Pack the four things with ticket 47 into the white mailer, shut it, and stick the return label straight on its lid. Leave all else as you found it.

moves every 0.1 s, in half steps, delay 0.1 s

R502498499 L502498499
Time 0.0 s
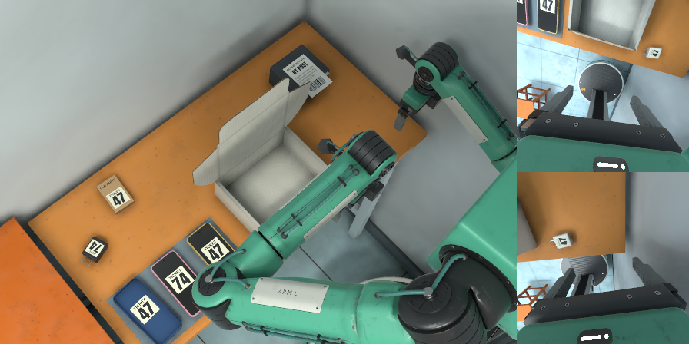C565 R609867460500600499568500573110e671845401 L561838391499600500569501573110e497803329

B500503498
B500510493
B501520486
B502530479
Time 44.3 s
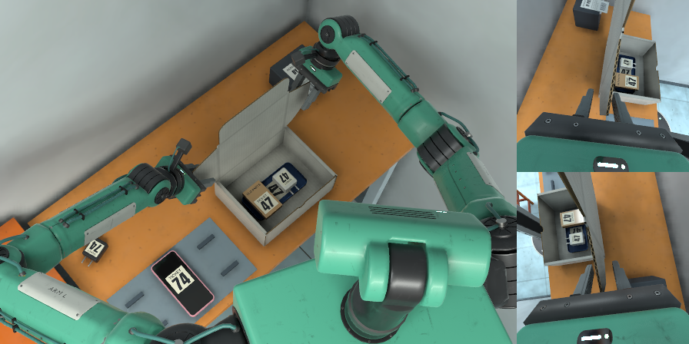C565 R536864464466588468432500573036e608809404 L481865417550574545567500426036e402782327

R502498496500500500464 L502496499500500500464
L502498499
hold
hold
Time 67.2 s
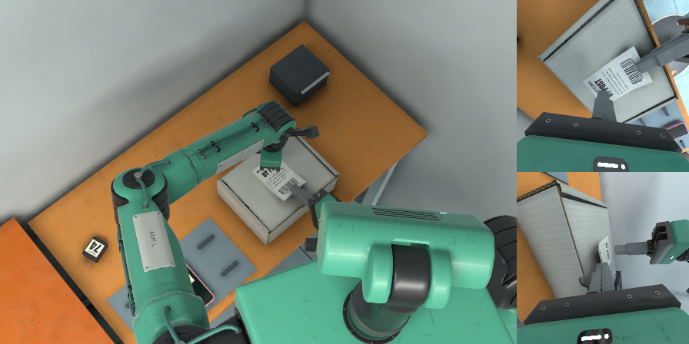C565 R534882415435531570478405522000e631840311 L519879431500600500494500400000e457792369

hold
hold
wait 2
L501500497
L501504497
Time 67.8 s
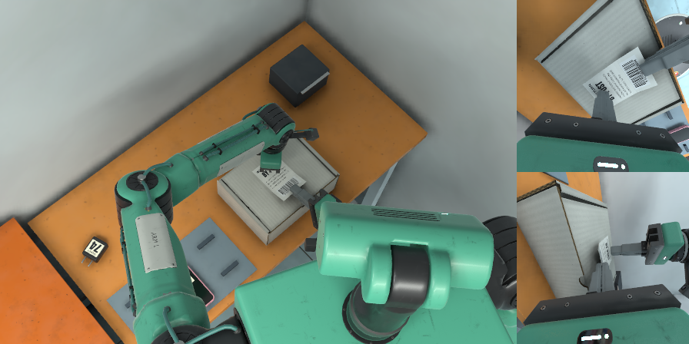C565 R534882415435531570478405522000e631840311 L519881431500600500494500400000e458793368

L500506496
L498506497
L499504498
L501504497
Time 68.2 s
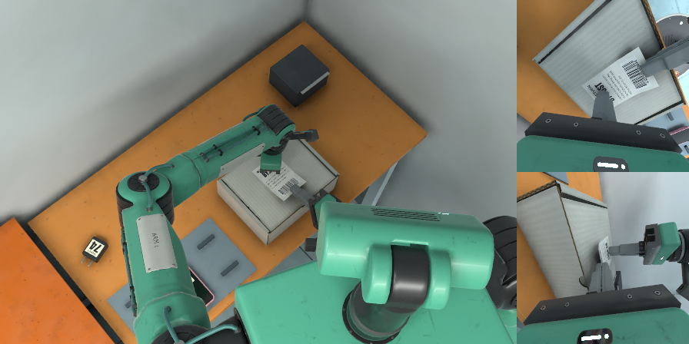C565 R534882415435531570478405522000e631840311 L519883431500600500494500400000e459794368

L501504497
L499504498
L499504498
hold
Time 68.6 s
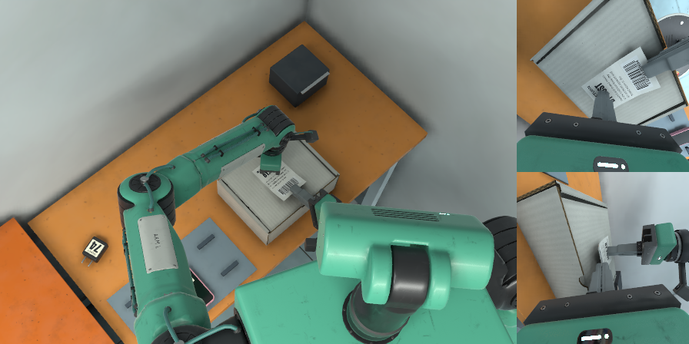C565 R534881415435531570479405522000e631840311 L519884431500600500494500400000e459795368

hold
L499504498
hold
hold
R499498498500500500513
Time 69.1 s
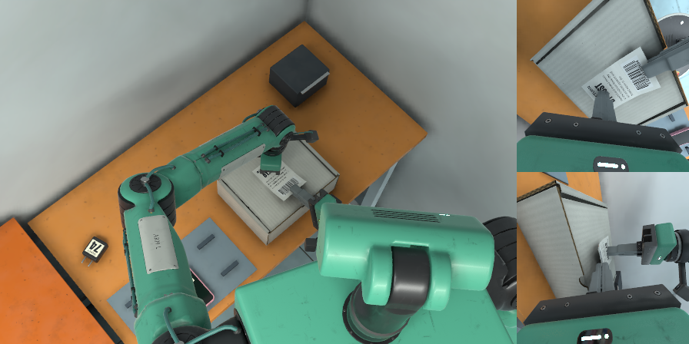C565 R534882415435531570479405522000e631840311 L519884431500600500494500400000e460795368

hold
hold
hold
R503500493
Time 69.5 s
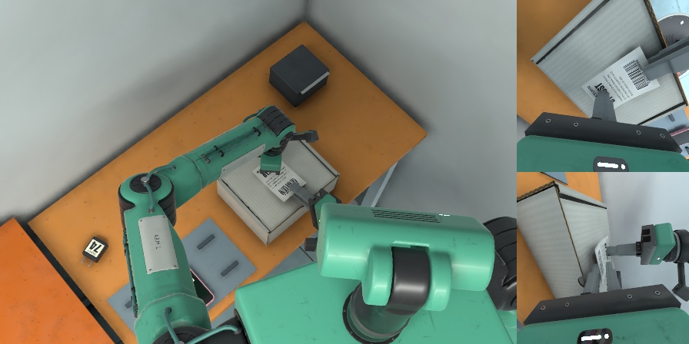C565 R534881415435531570479405522012e631840311 L519884431500600500494500400000e460795368

R510496486
R519492478
R527488471
R536480460
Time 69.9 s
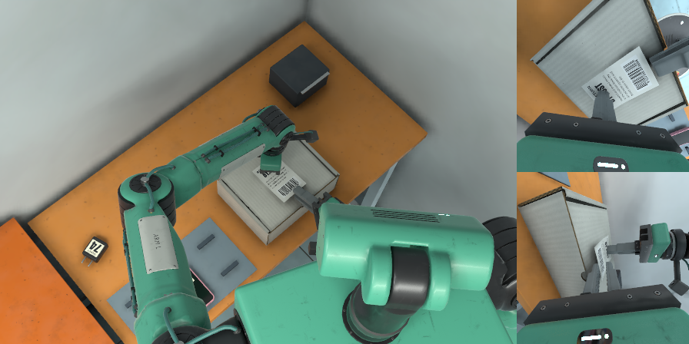C565 R537880411435531570479405523013e633839309 L519884431500600500494500400000e460795368

R547464447
R549448443 L501496497
R548436448 L502482496
R540438455 L510476486
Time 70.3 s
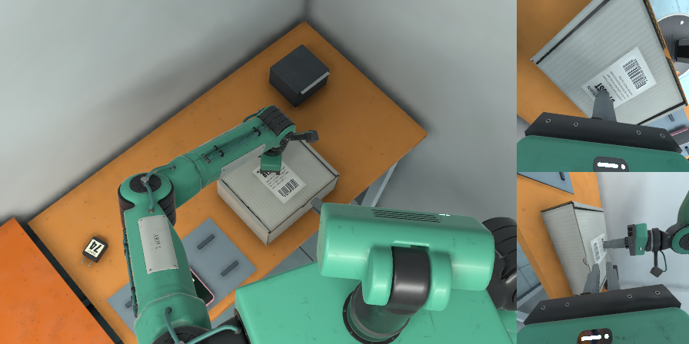C565 R547871401435531570479405523013e642833298 L520883431500600500494500400000e460795368

R530448465 L521484473
R517466478 L526496467
R505486490 L524506468
L517514478
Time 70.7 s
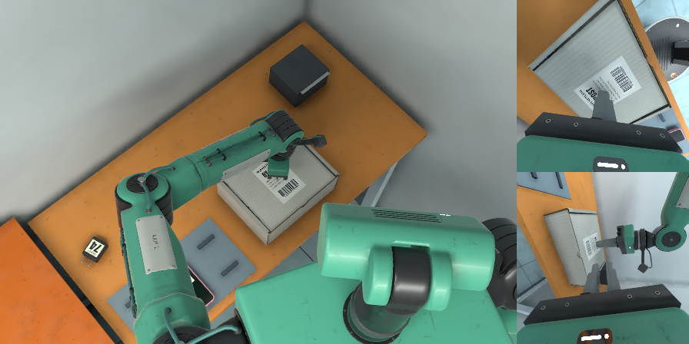C565 R553862394435531570479405523013e650825291 L524881426500600501494501400000e458794368

L507520488
L501518497
hold
hold
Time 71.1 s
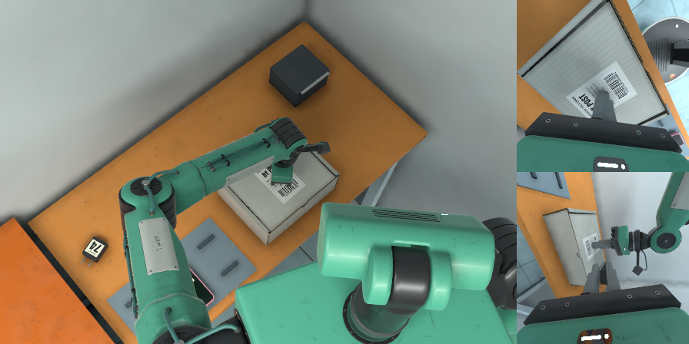C565 R553862394435531570479405523013e650825290 L526884424500600501494500400000e460797367

hold
L501496497499500498500
L502482496
L509476487
L521484473500500500500
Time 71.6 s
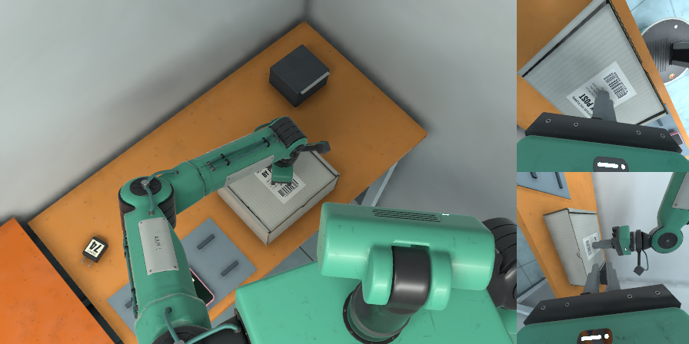C565 R553862395435531570479405523013e650825290 L526883424500600500494500400000e459796367

L525496465e504498502
L524504468
L518512479
L508520490
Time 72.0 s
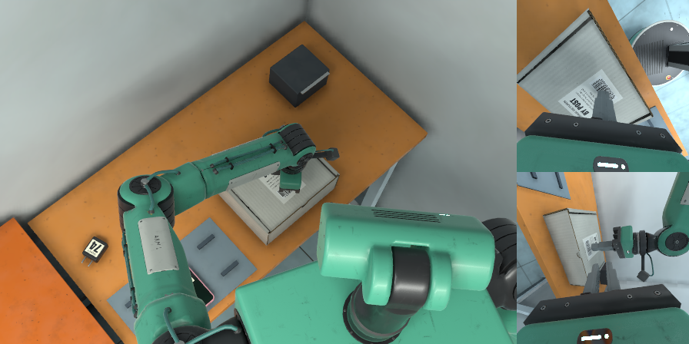C565 R553862394435531570479405523013e650825290 L531881418500600500494500400000e459796367

L500518496
hold
L498504497
hold
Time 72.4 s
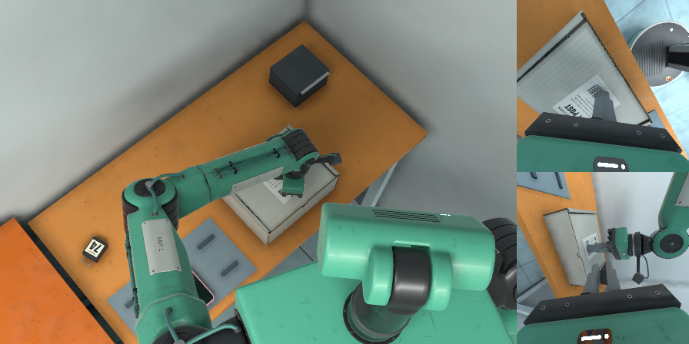C565 R553862394435531570479405523013e650825290 L532884417500600500494500400000e461798367

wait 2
R517482501500500500540 L498478497500500500540
R535466506500500500540e535480506 L495450492500500500540
R545458507500500500540e543472508 L488428474500500500540
R545456507500500500540e547470510 L479422452500500500536
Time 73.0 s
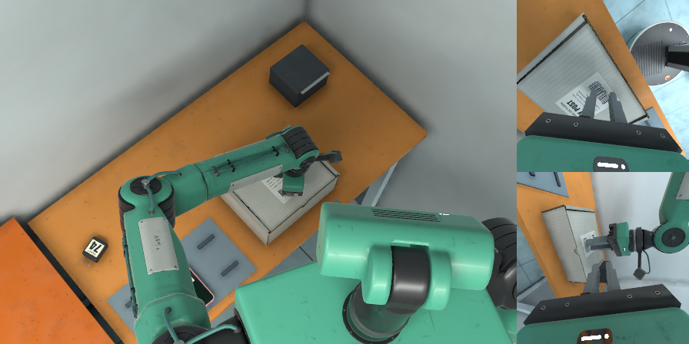C565 R557859395435531570479405523013e654823291 L532879416500600500494500400034e458795367

R543458504500500500540e545470511 L468426431
R535464503502500499540 L461432416
R520478502502500499540 L458436408
R506490501500500500523 L458436408497500499500
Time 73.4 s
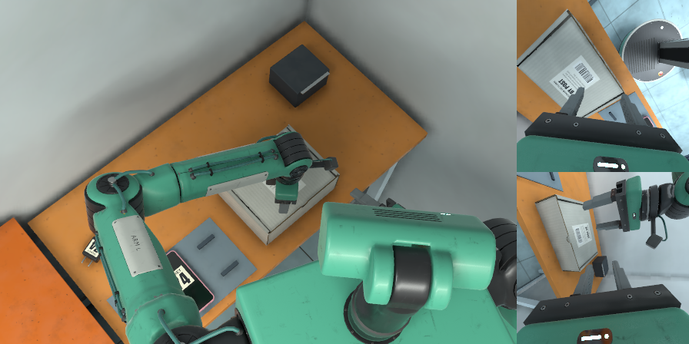C565 R566850397435532569478405523047e664816292 L526864403500600501494501400070e443789365

L459438410
L461442413
L468452428e454476477
L477464446e469480484
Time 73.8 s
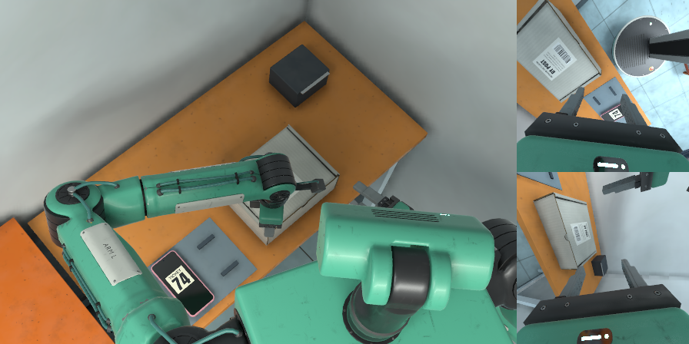C565 R567849397435532569478405523070e665815293 L517851384500600500494500400070e429784358

L488480470
hold
hold
hold
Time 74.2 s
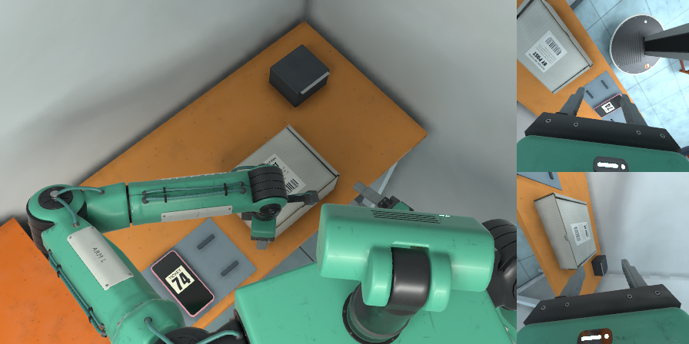C565 R567849397435532569478405523070e665816293 L514846377500600500494500400070e424782356

hold
hold
R500500496
R502500496
hold
